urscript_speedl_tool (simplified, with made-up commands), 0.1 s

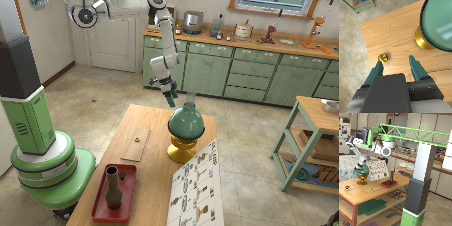R 80 628 1049, 42 91 2, -18 11 -98, 74. Base. Camera 840, 5 56 83, 100 -9 0

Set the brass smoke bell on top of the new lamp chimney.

speedl(in_tool([-0.047, -0.167, 0.159, -0.20, -0.52, 0.38]), a=5)
rq_move(55)
set_base([0.000, 0.000, 0.00])
